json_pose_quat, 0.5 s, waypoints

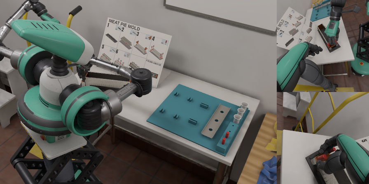R 293 253 62, 5 4 -100, 26 96 5, 19, tips 15 29 124, 24 63 125, 7 64 125, -10 40 63, -22 40 56. L 245 461 229, -19 -15 -97, -62 78 0, 96, tips 15 12 123, 21 -106 124, 4 -106 125, -13 -107 122, -28 -104 102. Base. Camera -377 -1020 1105, 50 59 -63, 77 -63 2
{"right": {"position": [0.293, 0.253, 0.062], "rotation": [0.023, 0.132, 0.991, 0.023], "gripper": 0.019, "thumb": [0.015, 0.029, 0.124], "index": [0.024, 0.063, 0.125], "middle": [0.007, 0.064, 0.125], "ring": [-0.010, 0.040, 0.063], "little": [-0.022, 0.040, 0.056]}, "left": {"position": [0.245, 0.461, 0.229], "rotation": [0.115, 0.327, -0.937, 0.040], "gripper": 0.096, "thumb": [0.015, 0.012, 0.123], "index": [0.021, -0.106, 0.124], "middle": [0.004, -0.106, 0.125], "ring": [-0.013, -0.107, 0.122], "little": [-0.028, -0.104, 0.102]}, "base": [0.000, 0.000, 0.000]}

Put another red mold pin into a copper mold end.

{"right": {"position": [0.299, 0.234, 0.100], "rotation": [0.017, 0.132, 0.991, 0.023], "gripper": 0.025, "thumb": [0.015, 0.027, 0.124], "index": [0.024, 0.067, 0.125], "middle": [0.006, 0.067, 0.125], "ring": [-0.010, 0.040, 0.066], "little": [-0.021, 0.040, 0.059]}}
